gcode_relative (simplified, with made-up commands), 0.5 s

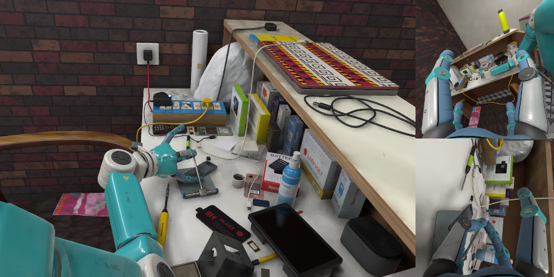R 571 -531 59, 58 -79 -22, -48 -55 68, 0, tips 0 -4 121, 75 0 122, 0 7 122, -65 0 126. L 339 61 345, 8 -99 -7, -95 -10 31, 126, tips 0 73 123, 73 0 123, 0 -73 123, -73 0 123. Camera -131 -443 528, 85 -16 -51, -14 -99 7

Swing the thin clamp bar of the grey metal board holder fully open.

T1 G91 G1 X1.7 Y0.3 Z-2.2 A-0.2 B3.5 C0.9 S0.0
